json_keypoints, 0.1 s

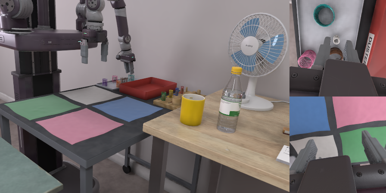R 350 -12 244, 0 0 -100, 0 -100 0, 94. L 90 510 84, 3 27 -96, 100 -9 0, 30. Base. Camera 1158 -701 421, -58 76 -30, 78 62 7
{"right": {"points": [349.7, -11.5, 364.5, 349.5, 45.2, 244.4, 349.6, -68.8, 244.6]}, "left": {"points": [87.2, 477.7, 200.0, 115.2, 507.6, 84.4, 65.2, 511.9, 84.3]}, "base": [0.0, 0.0, 0.000]}

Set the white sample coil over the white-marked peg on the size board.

{"right": {"points": [349.7, -11.9, 365.0, 349.6, 45.0, 245.0, 349.6, -69.0, 245.1]}, "left": {"points": [86.0, 478.2, 195.8, 114.0, 508.0, 80.2, 64.0, 512.3, 80.1]}, "base": [0.1, -0.1, 0.000]}
